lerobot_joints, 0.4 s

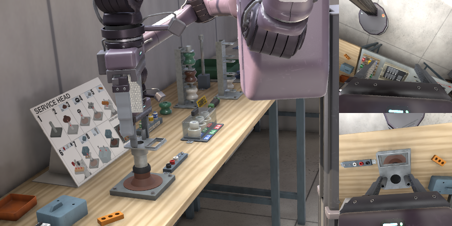R joints 81 61 -102 97 -70 -7 145, 451 -317 989, 1 0 -100, 32 95 0, 73. L joints 16 135 -10 117 -77 42 112, 330 441 1306, 0 0 -100, 0 100 0, 110. Torso joints 899. Base. Camera 168 1335 1590, 10 -95 -30, -99 -8 -8
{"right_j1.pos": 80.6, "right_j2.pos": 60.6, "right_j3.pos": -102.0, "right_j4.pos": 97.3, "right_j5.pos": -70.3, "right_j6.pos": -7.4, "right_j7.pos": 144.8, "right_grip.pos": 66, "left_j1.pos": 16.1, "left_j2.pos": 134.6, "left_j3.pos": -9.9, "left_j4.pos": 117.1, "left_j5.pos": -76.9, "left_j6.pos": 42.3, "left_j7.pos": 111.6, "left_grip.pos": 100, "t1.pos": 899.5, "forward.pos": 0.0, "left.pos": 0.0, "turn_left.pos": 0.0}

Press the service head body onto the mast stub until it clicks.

{"right_j1.pos": 81.1, "right_j2.pos": 61.2, "right_j3.pos": -101.6, "right_j4.pos": 98.5, "right_j5.pos": -71.4, "right_j6.pos": -7.2, "right_j7.pos": 145.4, "right_grip.pos": 57, "left_j1.pos": 17.3, "left_j2.pos": 134.8, "left_j3.pos": -10.5, "left_j4.pos": 117.6, "left_j5.pos": -77.1, "left_j6.pos": 42.4, "left_j7.pos": 111.3, "left_grip.pos": 100, "t1.pos": 899.6, "forward.pos": 0.1, "left.pos": -0.1, "turn_left.pos": 0.0}
